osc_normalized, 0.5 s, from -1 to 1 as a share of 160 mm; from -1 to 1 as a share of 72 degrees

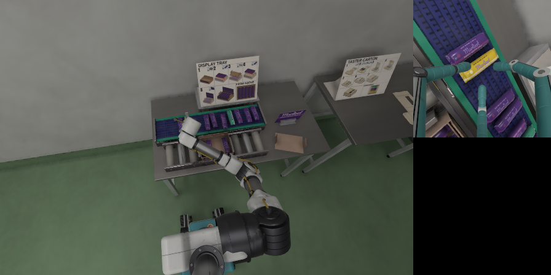R 692 -5 91, 58 7 -81, 46 -85 25, 44, tips 0 -29 200, 24 14 199, -24 14 199. Base. Head -10 62. Camera 41 -17 1110, 46 -8 -88, -17 -99 0

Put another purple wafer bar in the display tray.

[0.236, 0.229, -0.170, -0.013, -0.002, 0.006, 0.50, 0.000, 0.000, 0.000, 0.000, 0.000, 0.000, 0.000, 0.000, 0.000, 0.000, 0.000, 0.000, 0.000, 0.000]
